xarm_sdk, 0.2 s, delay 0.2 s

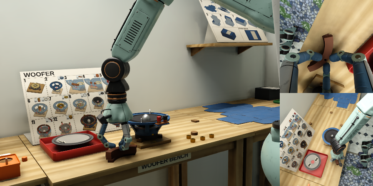R 402 306 27, 0 0 -100, 100 -2 0, 19, tips 0 -20 132, 14 9 132, -14 9 133. Base. Camera -349 746 321, 81 -57 -14, -58 -82 -3
arm.set_servo_cartesian([402.5, 306.1, 26.7, 179.8, -0.3, 88.6])
arm.set_gripper_position(113)
arm.move_thumb(0.0, -19.7, 132.5)
arm.move_index(13.9, 8.6, 132.4)
arm.move_middle(-14.0, 8.5, 132.5)
base.move(0.0, 0.0, 0.0)

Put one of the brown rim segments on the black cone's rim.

arm.set_servo_cartesian([402.6, 306.1, 32.3, 179.8, -0.3, 88.6])
arm.set_gripper_position(16)
arm.move_thumb(0.0, -15.7, 130.5)
arm.move_index(10.7, 5.6, 130.4)
arm.move_middle(-11.1, 5.4, 130.5)
base.move(-0.1, -0.2, 0.0)
